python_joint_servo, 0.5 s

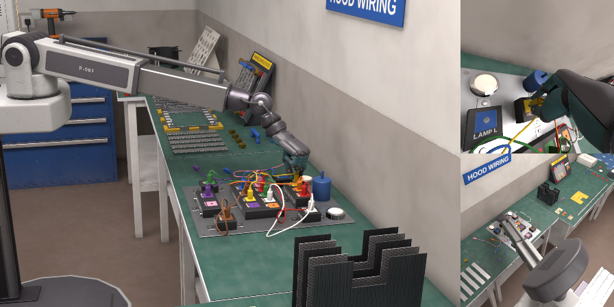R joints 18 79 242 -21 -45 28, 814 -294 64, -3 -8 -100, 80 -60 2, 0, tips 11 38 122, 21 58 122, 7 33 70, -8 29 64, -17 30 57. Torso joints 698. Base. Camera 383 -1828 678, 14 93 -33, 99 -15 0
arm.servo_j([0.321, 1.381, 0.242, -0.373, -0.789, 0.481])
arm.gripper.move(0.000)
arm.move_thumb(0.011, 0.038, 0.122)
arm.move_index(0.021, 0.058, 0.122)
arm.move_middle(0.007, 0.033, 0.070)
arm.move_ring(-0.008, 0.029, 0.064)
arm.move_little(-0.017, 0.030, 0.057)
torso.move(0.698)
base.move(0.000, 0.000, 0.000)

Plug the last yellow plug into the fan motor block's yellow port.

arm.servo_j([0.320, 1.374, 0.243, -0.374, -0.791, 0.482])
arm.move_thumb(0.019, 0.064, 0.110)
arm.move_index(0.021, 0.034, 0.112)
arm.move_ring(-0.008, 0.029, 0.063)
arm.move_little(-0.016, 0.031, 0.057)
